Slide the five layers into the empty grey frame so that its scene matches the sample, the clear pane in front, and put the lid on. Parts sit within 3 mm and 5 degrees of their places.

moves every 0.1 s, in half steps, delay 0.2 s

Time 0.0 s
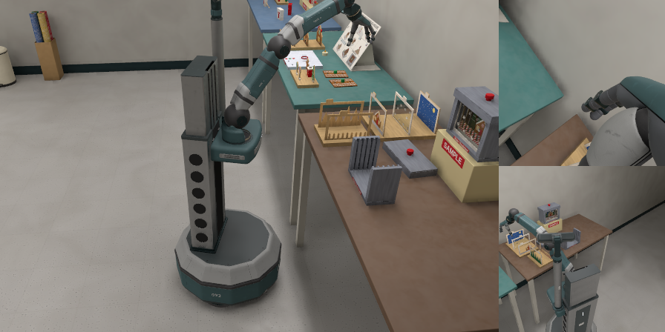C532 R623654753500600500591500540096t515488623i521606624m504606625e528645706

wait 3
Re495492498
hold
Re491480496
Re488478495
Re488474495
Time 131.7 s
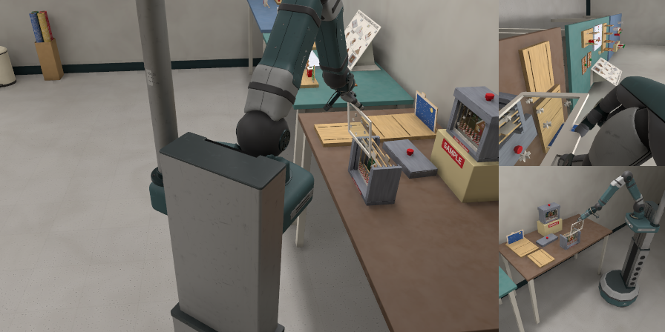C532 R591655588569571512482502598015t515526624i515567625m506545563e530546505

R547514518497508505500
R536526513498506504500
R519532507
R505528503
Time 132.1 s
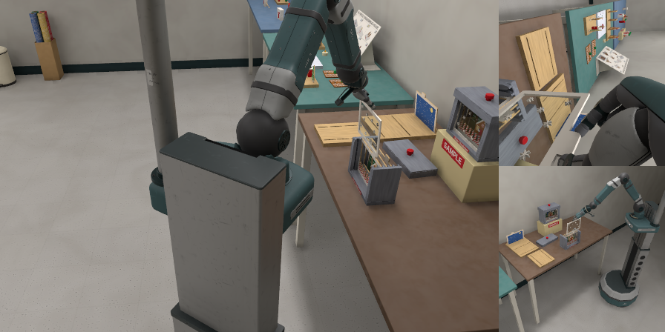C532 R599658591567574507487503599015t515526624i515567625m506545563e536551509

R500514500
hold
hold
hold
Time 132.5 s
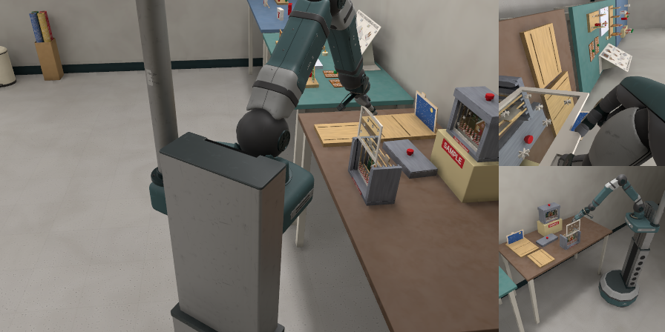C532 R600661591567574507487503599015t515526624i515567625m506545563e537554511

R493502501499500502500
R488504501497500505500
R491506500
R497508501
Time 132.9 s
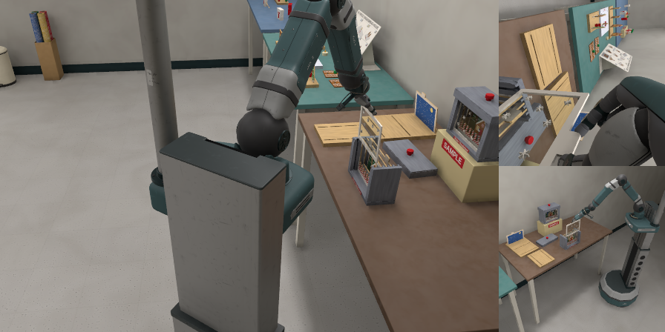C532 R599662591566575506487503599015t515526624i515567625m506545563e537554511

R500510500502500501500
R500510500
R499508502
R499506502
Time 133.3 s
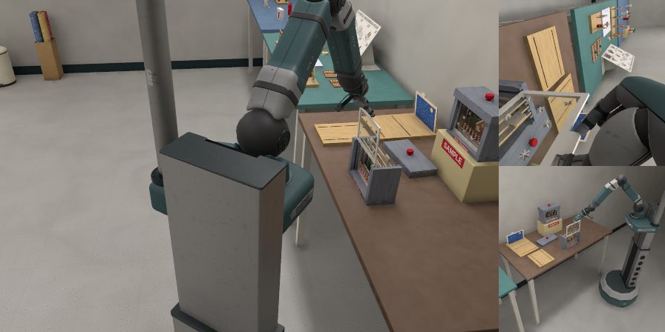C532 R598664591565575506488503599015t515526624i515567625m506545563e537555512

R499506502
R500510500
R499516497501500498500
R498518495503500499500
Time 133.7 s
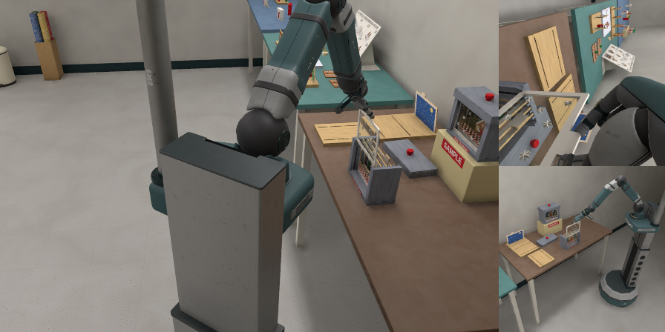C532 R598666592565576506487503599015t515526624i515567625m506545563e538556513

R498512495503500499500
hold
hold
R498500499
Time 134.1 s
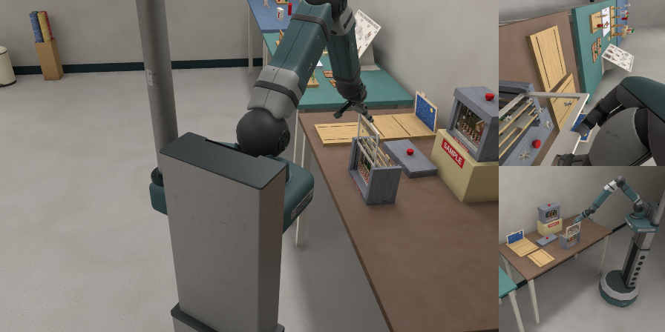C532 R598668591566575507488502599015t515526624i515567625m506545563e539557514

R500502500
R504506497501504503500
R507514495503506504500
R506522496t500522493
R507532499502502501500
